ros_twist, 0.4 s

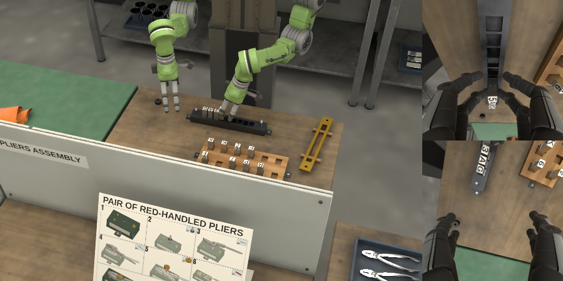R 348 -174 157, 2 5 -100, 96 28 4, 126, tips 18 -74 147, 18 74 147, -18 74 147, -18 -74 147. L 297 14 67, -3 -30 -95, 100 -8 0, 34, tips 18 25 146, 18 -25 146, -18 -13 148, -18 14 148. Base. Camera 1652 297 1330, -68 -17 -71, -22 97 -3

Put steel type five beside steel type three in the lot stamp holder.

right_twist: {linear: {x: 0.000, y: 0.000, z: 0.000}, angular: {x: 0.00, y: 0.00, z: 0.00}}
right_gripper: {position: 0.126}
right_thumb: {thumb_x: 0.000, thumb_y: 0.000, thumb_z: 0.000}
right_index: {index_x: 0.000, index_y: 0.000, index_z: 0.000}
right_middle: {middle_x: 0.000, middle_y: 0.000, middle_z: 0.000}
right_ring: {ring_x: 0.000, ring_y: 0.000, ring_z: 0.000}
left_twist: {linear: {x: 0.000, y: 0.000, z: -0.022}, angular: {x: 0.00, y: 0.00, z: 0.00}}
left_gripper: {position: 0.034}
left_thumb: {thumb_x: 0.000, thumb_y: 0.000, thumb_z: 0.000}
left_index: {index_x: 0.000, index_y: 0.000, index_z: 0.000}
left_middle: {middle_x: 0.000, middle_y: 0.000, middle_z: 0.000}
left_ring: {ring_x: 0.000, ring_y: 0.000, ring_z: 0.000}
cmd_vel: {linear: {x: 0.000, y: 0.000}, angular: {z: 0.000}}
